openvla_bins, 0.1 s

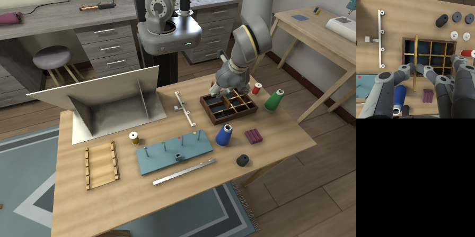R 185 -107 668, -1 33 94, 93 -34 13, 0, tips 0 -13 175, 30 95 177, 0 9 178, -30 97 176. Camera 1418, 0 -58 -81

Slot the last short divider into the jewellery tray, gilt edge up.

131 133 139 128 128 128 0 128 128 128 128 128 128 128 128 128 128 128 128
